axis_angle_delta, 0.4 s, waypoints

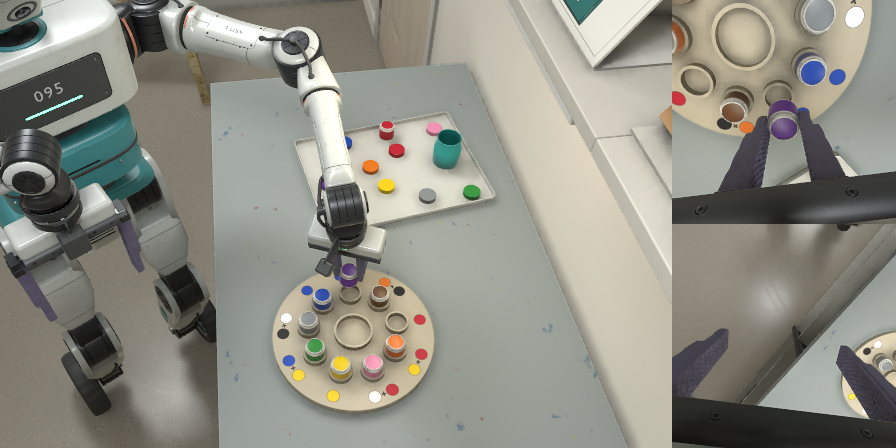R 467 -100 313, 0 0 -100, 0 100 0, 128. L 561 314 94, -13 17 -98, -81 -59 1, 35. Camera 1108 -157 1123, -49 39 -78, 62 79 1

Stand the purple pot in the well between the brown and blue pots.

right position: 0.0 0.0 0.0; rotation: 0.29 0.35 -0.89 0.1
left position: 0.6 -0.1 -1.6; rotation: 0.08 -0.87 -0.49 0.6; gripper: 2.9
